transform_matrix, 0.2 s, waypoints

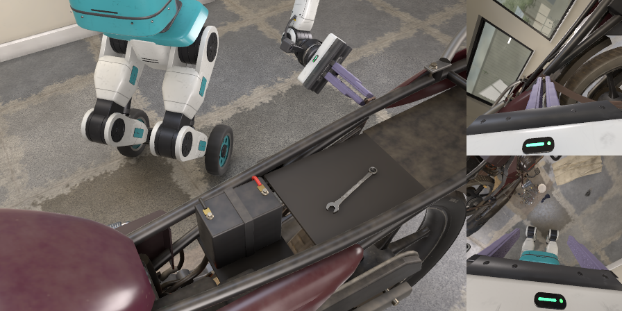R 373 11 1043, 0 0 -100, 0 -100 0, 128. L 284 703 762, 70 71 -1, 46 -46 -75, 9. Camera 1054 698 1354, -65 -25 -72, -31 95 -5
right matrix: 1.000 0.001 0.001 0.373 0.001 -1.000 -0.001 0.011 0.001 0.001 -1.000 1.043; gripper: 0.128
left matrix: 0.541 0.465 0.701 0.284 -0.525 -0.465 0.713 0.703 0.657 -0.754 -0.008 0.762; gripper: 0.009

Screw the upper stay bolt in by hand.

right matrix: 1.000 0.000 0.000 0.372 0.000 -1.000 0.000 0.010 0.000 0.000 -1.000 1.042
left matrix: 0.612 0.356 0.706 0.284 -0.606 -0.363 0.708 0.701 0.509 -0.861 -0.006 0.764; gripper: 0.017
